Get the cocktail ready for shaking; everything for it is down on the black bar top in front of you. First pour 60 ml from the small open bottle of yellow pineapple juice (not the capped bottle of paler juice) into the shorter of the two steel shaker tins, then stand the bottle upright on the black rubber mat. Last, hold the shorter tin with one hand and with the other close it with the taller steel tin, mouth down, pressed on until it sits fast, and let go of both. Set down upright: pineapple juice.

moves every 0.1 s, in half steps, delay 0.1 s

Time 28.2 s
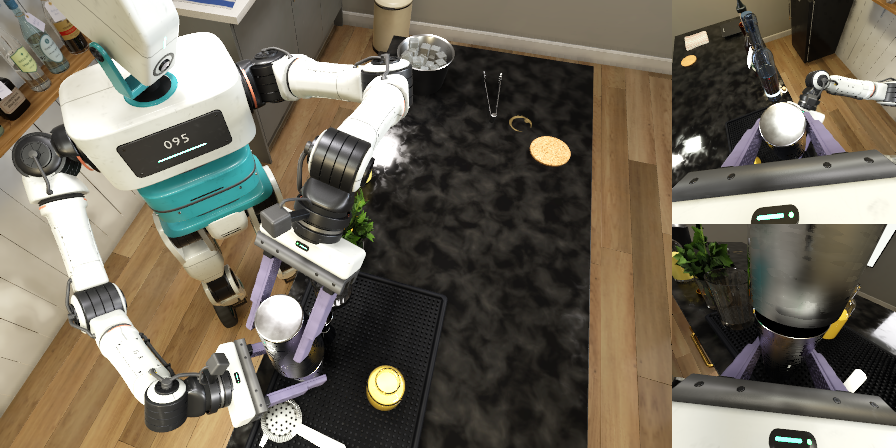C559 R481697288579550535540500408074e373686312 L473639281463574444417500555071e517620385

L501516502
L498518501
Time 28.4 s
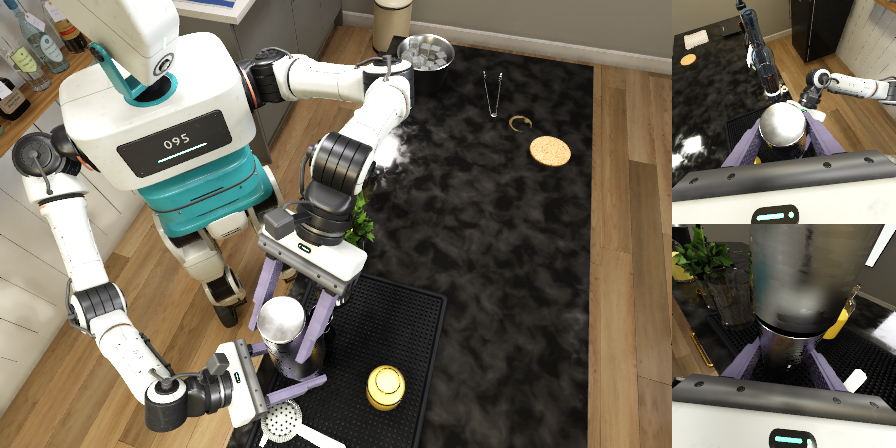C559 R481697288579550535540500408074e373686312 L473641282463574444417500555071e518621385

L498522501
L500524500
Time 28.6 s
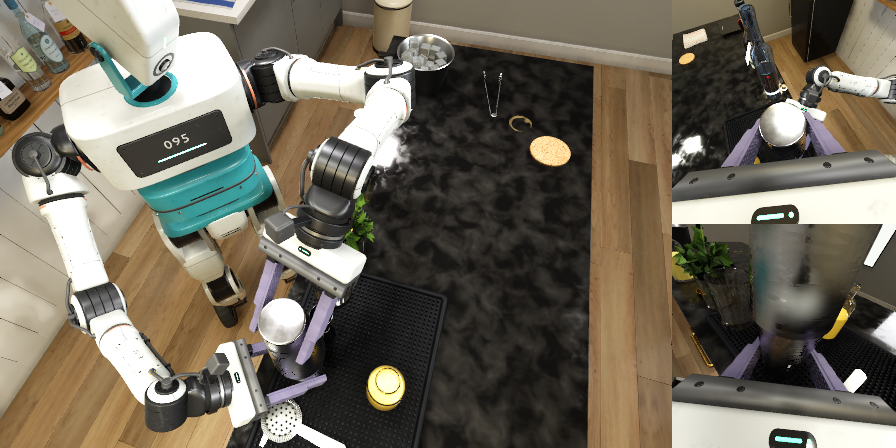C559 R481697288579550535540500408074e373686312 L472644282463574444417500555071e519622386

L500524500
L500520500
